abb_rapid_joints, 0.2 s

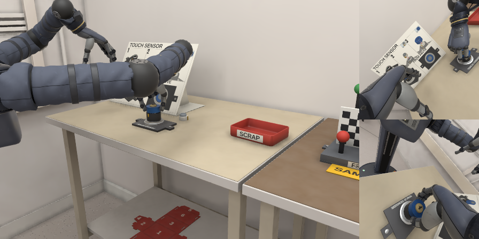R joints 89 21 -80 60 122 -98 -89, 555 -76 917, 0 1 -100, -68 73 1, 43, tips 15 17 124, 24 75 125, 6 76 126, -10 42 56, -22 42 51. L joints 105 45 -70 123 79 -102 74, 458 145 1062, 0 0 -100, -100 0 0, 96, tips 15 12 123, 21 -106 124, 4 -106 125, -13 -107 122, -28 -104 102. Torso joints 577. Base. Camera 30 -1017 1209, 53 79 -30, 82 -57 -3
T_ROB_R: MoveAbsJ [88.7,20.7,-80.3,60.2,122.0,-97.9,-88.7], vmax, fine, tool0;
T_ROB_R: g_MoveTo 43.4;
T_ROB_R: Set_thumb [14.7,17.2,124.3];
T_ROB_R: Set_index [24.1,75.3,125.1];
T_ROB_R: Set_middle [6.1,76.0,125.6];
T_ROB_R: Set_ring [-9.9,42.4,56.0];
T_ROB_R: Set_little [-21.9,41.8,50.9];
T_ROB_L: MoveAbsJ [104.9,45.2,-69.7,122.8,79.1,-101.8,73.7], vmax, fine, tool0;
T_ROB_L: g_MoveTo 96.0;
T_ROB_L: Set_thumb [15.1,12.0,123.1];
T_ROB_L: Set_index [21.1,-105.7,124.2];
T_ROB_L: Set_middle [4.0,-106.2,125.3];
T_ROB_L: Set_ring [-12.5,-106.9,121.5];
T_ROB_L: Set_little [-28.1,-104.4,102.2];
Set_torso [577.3];
Set_base [0.0,0.0,0.0];

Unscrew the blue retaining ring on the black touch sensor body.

T_ROB_R: MoveAbsJ [88.9,20.0,-80.4,59.5,121.8,-98.8,-89.4], vmax, fine, tool0;
T_ROB_R: g_MoveTo 47.4;
T_ROB_R: Set_thumb [14.8,14.7,124.3];
T_ROB_R: Set_index [24.7,77.8,125.2];
T_ROB_R: Set_middle [6.1,78.5,125.6];
T_ROB_R: Set_ring [-10.1,42.4,55.8];
T_ROB_R: Set_little [-21.5,41.9,50.9];
